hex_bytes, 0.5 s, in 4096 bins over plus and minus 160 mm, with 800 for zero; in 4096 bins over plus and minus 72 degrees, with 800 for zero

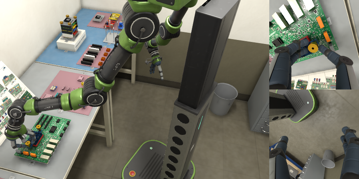R 191 1200 1394, 11 95 -29, -43 31 85, 126, tips 0 -75 146, 12 74 147, -12 74 147. L -509 1060 697, 13 98 12, -73 18 -66, 23, tips 0 19 144, 12 -21 147, -12 -21 146. Base. Camera 2000, 1 70 72, 100 -2 0

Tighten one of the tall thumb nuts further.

80080080080080080000080080080080080080080080080082D7E98057F76E71CCBFE80082480080080080080080C800800800800
